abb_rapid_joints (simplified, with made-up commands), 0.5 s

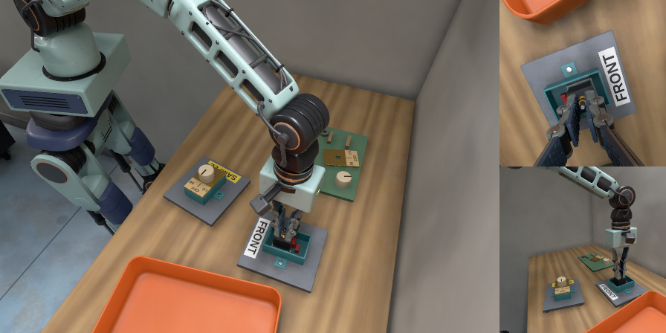R joints 32 59 1 62 -1 59 -101, 582 -336 81, 1 -1 -100, -94 34 -1, 10. Torso joints 428. Base. Camera 553 -715 689, -7 66 -75, 99 12 1
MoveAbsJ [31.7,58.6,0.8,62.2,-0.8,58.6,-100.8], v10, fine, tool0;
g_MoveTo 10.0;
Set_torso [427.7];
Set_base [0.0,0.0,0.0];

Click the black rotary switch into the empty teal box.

MoveAbsJ [31.7,62.6,0.9,60.6,-1.0,56.4,-100.7], v50, fine, tool0;
g_MoveTo 0.0;
